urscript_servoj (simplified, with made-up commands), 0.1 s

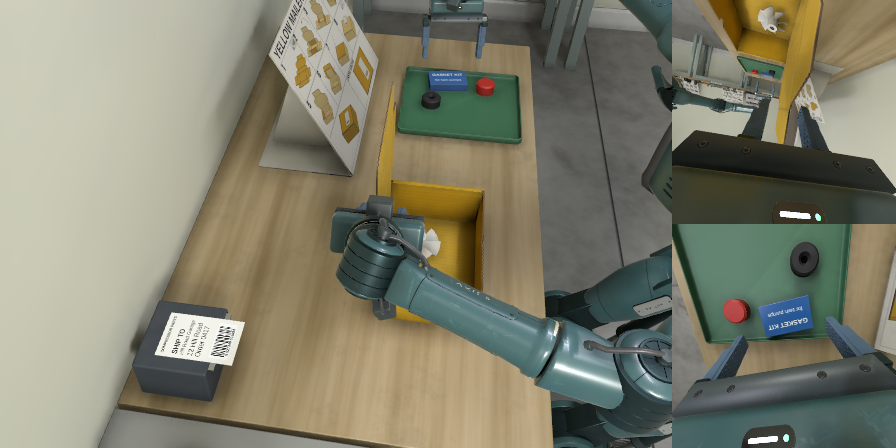R joints 103 67 -107 66 -72 90 -102, 478 -494 78, -4 20 -98, 99 16 0, 108. L joints 98 50 -88 66 -31 80 107, 555 209 247, 2 -87 -49, 100 2 1, 40. Torso joints 291. Base. Camera 504 871 909, 12 -69 -72, -99 -17 0
right: servoj([1.7966, 1.1653, -1.8656, 1.1445, -1.2498, 1.5760, -1.7754])
right: rq_move(5)
left: servoj([1.7130, 0.8727, -1.5309, 1.1555, -0.5467, 1.3928, 1.8715])
left: rq_move(162)
set_torso([0.291])
set_base([0.000, 0.000, 0.0000])

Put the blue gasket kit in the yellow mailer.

right: servoj([1.7139, 1.1488, -1.8935, 1.1472, -1.2301, 1.4676, -1.7922])
left: servoj([1.7132, 0.8744, -1.5305, 1.1579, -0.5465, 1.3921, 1.8716])
